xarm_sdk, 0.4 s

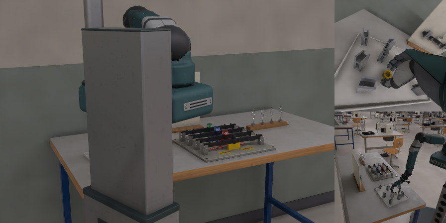R 275 484 26, -14 12 -98, 65 76 0, 38, tips 15 20 125, 21 73 125, 4 73 125. Base. Camera -739 -792 593, 69 69 -23, 71 -71 -1
arm.set_servo_cartesian([275.2, 483.6, 26.0, -179.9, -10.6, 139.6])
arm.set_gripper_position(338)
arm.move_thumb(15.2, 20.1, 124.7)
arm.move_index(21.2, 73.2, 125.3)
arm.move_middle(4.0, 73.4, 125.2)
base.move(0.0, 0.0, 0.0)

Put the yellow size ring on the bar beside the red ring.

arm.set_servo_cartesian([275.3, 483.9, 18.8, -180.0, -10.6, 139.6])
arm.set_gripper_position(315)
arm.move_thumb(15.3, 23.0, 124.7)
arm.move_index(21.2, 70.7, 125.3)
arm.move_middle(4.0, 71.2, 125.5)
